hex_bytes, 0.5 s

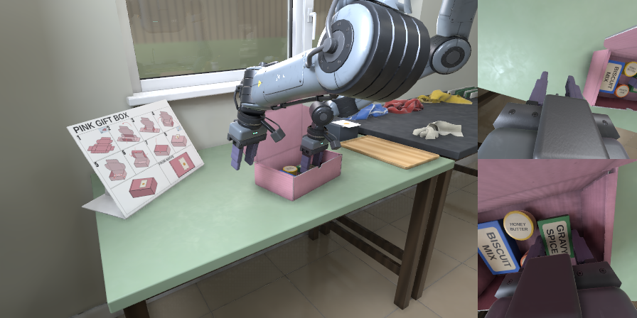R 233 422 936, -11 99 13, 78 0 63, 54. L -7 300 729, -20 95 24, 78 0 62, 38. Base. Camera 446, -2 37 93, 100 6 0

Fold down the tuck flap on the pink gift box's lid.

8108007A480080080043A800800800800800800996800800800
